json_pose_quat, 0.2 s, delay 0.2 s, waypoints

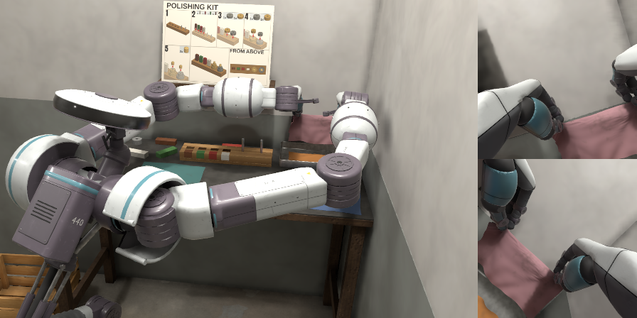R 1074 -366 986, 55 7 -83, 73 45 52, 0, tips 23 66 149, 29 83 153, 6 75 154. L 1011 -192 995, 57 4 -82, -71 -47 -52, 0, tips 21 -49 153, 29 -64 154, 6 -60 154. Base. Camera -586 -866 1582, 78 46 -43, 52 -85 3
{"right": {"position": [1.074, -0.366, 0.986], "rotation": [0.230, 0.493, 0.819, 0.180], "gripper": 0.000, "thumb": [0.023, 0.066, 0.149], "index": [0.029, 0.083, 0.153], "middle": [0.006, 0.075, 0.154]}, "left": {"position": [1.011, -0.192, 0.995], "rotation": [0.171, -0.820, 0.486, -0.248], "gripper": 0.000, "thumb": [0.021, -0.049, 0.153], "index": [0.029, -0.064, 0.154], "middle": [0.006, -0.060, 0.154]}, "base": [0.000, 0.000, 0.000]}

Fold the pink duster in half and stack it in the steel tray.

{"right": {"position": [1.099, -0.355, 0.973], "rotation": [0.242, 0.491, 0.814, 0.192], "thumb": [0.024, 0.074, 0.145], "index": [0.029, 0.076, 0.151], "middle": [0.006, 0.070, 0.152]}, "left": {"position": [1.035, -0.181, 0.983], "rotation": [0.191, -0.814, 0.481, -0.261], "gripper": 0.001, "thumb": [0.023, -0.070, 0.145], "index": [0.029, -0.051, 0.149], "middle": [0.007, -0.055, 0.151]}}
